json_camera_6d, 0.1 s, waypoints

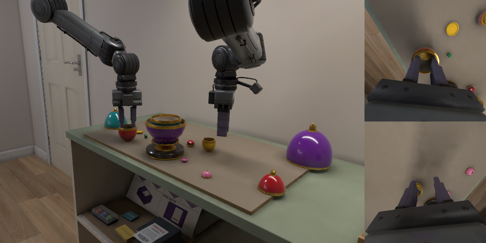R 121 25 843, -2 97 26, -24 24 -94, 41. L -189 13 977, -3 97 26, 96 -5 28, 28. Base. Camera 335, 2 -97 -26
{"right": {"position": [0.121, 0.025, 0.843], "rotation": [0.971, 0.084, -0.224, -0.238, 0.243, -0.940], "gripper": 0.041}, "left": {"position": [-0.189, 0.013, 0.977], "rotation": [-0.279, -0.254, 0.926, 0.960, -0.048, 0.276], "gripper": 0.028}, "base": [0.000, 0.000, 0.000]}

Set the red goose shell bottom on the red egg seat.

{"right": {"position": [0.121, 0.025, 0.843], "rotation": [0.970, 0.086, -0.229, -0.243, 0.247, -0.938], "gripper": 0.041}, "left": {"position": [-0.186, -0.012, 0.970], "rotation": [-0.275, -0.251, 0.928, 0.961, -0.046, 0.272], "gripper": 0.030}, "base": [0.000, 0.000, 0.000]}
